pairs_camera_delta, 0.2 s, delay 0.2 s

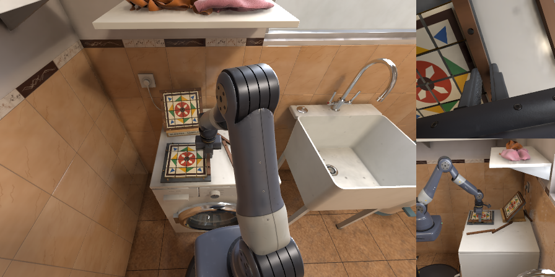R 1 81 812, 0 66 75, 100 -2 2, 15. Base. Camera 711, 0 -66 -75

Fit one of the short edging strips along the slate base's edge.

position x=+1 y=+2 z=+3 rotation rx=+0.0 ry=-0.1 rz=-0.1 grip=-6 | base forward=+0 left=+0 turn_left=+0.0
